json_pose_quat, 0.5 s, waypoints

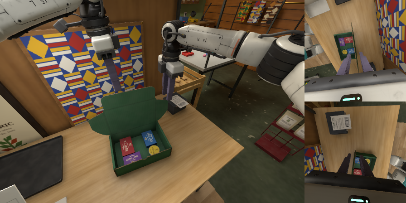R 584 -184 1020, -1 0 -100, -99 -14 1, 35. L 553 25 1124, 1 -9 -100, 99 15 -1, 35. Base. Camera 153 -18 1363, 75 -17 -64, -22 -98 0
{"right": {"position": [0.584, -0.184, 1.020], "rotation": [0.003, 0.756, -0.654, -0.006], "gripper": 0.035}, "left": {"position": [0.553, 0.025, 1.124], "rotation": [0.032, 0.651, 0.758, -0.032], "gripper": 0.035}, "base": [0.000, 0.000, 0.000]}

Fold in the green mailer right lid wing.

{"right": {"position": [0.581, -0.185, 0.983], "gripper": 0.025}, "left": {"position": [0.554, 0.021, 1.084], "rotation": [0.033, 0.651, 0.757, -0.032], "gripper": 0.025}, "base": [0.000, 0.000, -0.001]}
